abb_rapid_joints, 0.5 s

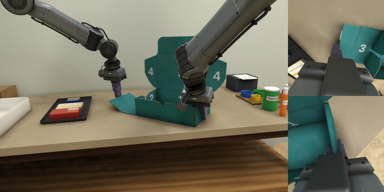R joints -17 19 -53 83 36 -35 33, 256 -138 23, 50 -5 -86, -9 -100 0, 14. L joints -11 34 -32 92 -24 -52 58, 298 253 52, 17 0 -99, -9 -100 -1, 0. Torso joints 713. Base. Camera -501 -320 317, 84 46 -28, 47 -88 -4
T_ROB_R: MoveAbsJ [-17.2,19.2,-52.5,83.2,35.5,-35.5,33.2], vmax, fine, tool0;
T_ROB_R: g_MoveTo 13.5;
T_ROB_L: MoveAbsJ [-11.2,34.2,-32.4,92.0,-24.4,-52.2,58.4], vmax, fine, tool0;
T_ROB_L: g_MoveTo 0.0;
Set_torso [713.3];
Set_base [0.0,0.0,0.0];

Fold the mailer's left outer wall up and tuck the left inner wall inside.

T_ROB_R: MoveAbsJ [-17.2,18.5,-53.4,80.4,37.0,-31.8,33.7], vmax, fine, tool0;
T_ROB_R: g_MoveTo 9.9;
T_ROB_L: MoveAbsJ [-12.0,32.0,-33.8,98.3,-24.6,-58.8,60.1], vmax, fine, tool0;
T_ROB_L: g_MoveTo 0.5;
Set_torso [712.2];
